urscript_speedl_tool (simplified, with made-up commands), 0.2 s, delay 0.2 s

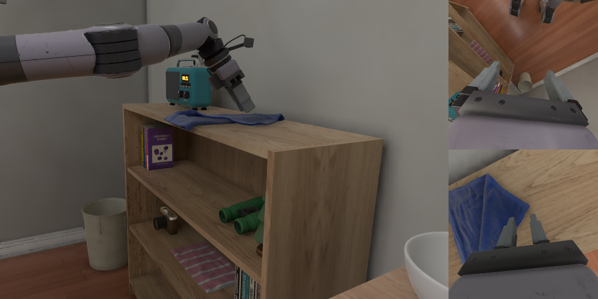R 58 82 909, 54 82 15, 29 -1 -96, 30. L -620 -169 951, 0 100 0, -97 0 24, 94. Camera 1037, 1 21 98, 100 -3 0

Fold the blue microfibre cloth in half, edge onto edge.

right: speedl(in_tool([0.011, -0.001, 0.020, -0.16, 0.01, 0.31]), a=5)
right: rq_move(173)
left: speedl(in_tool([0.000, 0.000, 0.000, 0.00, 0.00, 0.00]), a=5)
left: rq_move(0)
